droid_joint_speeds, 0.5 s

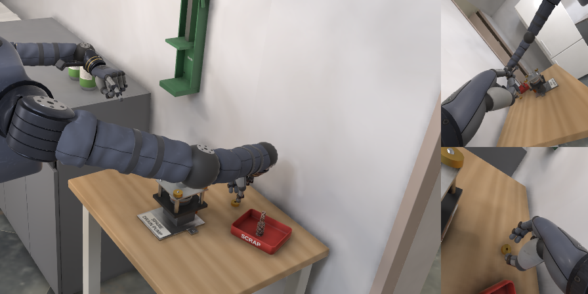R joints 69 25 -86 41 117 -52 -66, 676 -174 44, 0 0 -100, 41 91 0, 31, tips 15 24 124, 24 70 125, 7 70 125, -10 40 66, -21 39 60. L joints 40 57 -44 83 142 -72 -88, 502 223 200, 3 -64 -77, -3 77 -64, 0, tips 32 -78 95, 29 -109 121, 6 -40 64, -10 -38 59, -22 -37 55. Torso joints 791. Camera -302 -1082 958, 61 62 -50, 76 -64 12

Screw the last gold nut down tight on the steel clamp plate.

[-0.05, -0.06, 0.03, -0.11, 0.01, 0.00, -0.08, 0.67, 0.000, 0.000, 0.000, 0.000, 0.000, 0.000, 0.000, 0.000, 0.000, 0.000, 0.000, 0.000, 0.000, 0.000, 0.000, 0.00, 0.00, 0.00, -0.01, 0.00, 0.00, 0.00, 1.00, 0.000, 0.000, 0.000, 0.000, 0.000, 0.000, 0.000, 0.000, 0.000, 0.000, 0.000, 0.000, 0.000, 0.000, 0.000, 0.000]
